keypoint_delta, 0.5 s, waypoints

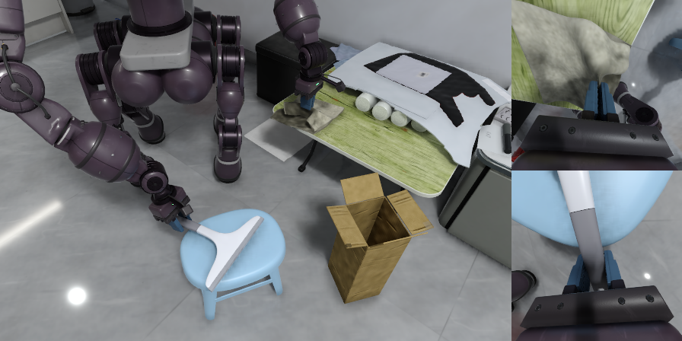R -224 820 576, 29 94 -16, -52 1 -85, 26. L 164 692 965, -1 100 -2, -60 -2 -80, 4. Camera 1053, -1 72 69, 100 1 0

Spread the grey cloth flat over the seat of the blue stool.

R475452473531480487564482528 L527391505486496490482500481
